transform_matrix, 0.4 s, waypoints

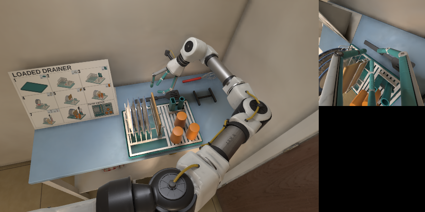R 586 -303 115, 6 52 -85, -4 -85 -53, 39, tips 0 -26 199, 22 13 199, -22 13 199. Base. Camera -11 -147 899, 51 -16 -84, -22 -97 5
matrix: 0.997 -0.040 0.060 0.586 -0.065 -0.849 0.525 -0.303 0.030 -0.528 -0.849 0.115; gripper: 0.039; thumb: 0.000 -0.026 0.199; index: 0.022 0.013 0.199; middle: -0.022 0.013 0.199
base: 0.000 0.000 0.000

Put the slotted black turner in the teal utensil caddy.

matrix: 1.000 0.002 -0.011 0.589 0.009 -0.767 0.641 -0.296 -0.007 -0.641 -0.767 0.018; thumb: 0.000 -0.025 0.199; index: 0.023 0.013 0.199
